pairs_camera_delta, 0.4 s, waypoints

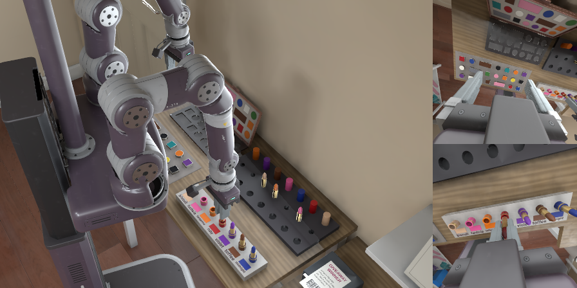R 17 191 1467, 0 71 70, 57 58 -58, 13. L -112 -217 1638, 1 70 71, 64 54 -55, 94. Base. Camera 1260, -1 -71 -71

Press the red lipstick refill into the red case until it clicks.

R: position x=+0 y=+24 z=+24 rotation rx=+0.0 ry=+0.1 rz=+0.0 grip=-13 | L: position x=+0 y=+0 z=+0 | base forward=+0 left=+0 turn_left=+0.0
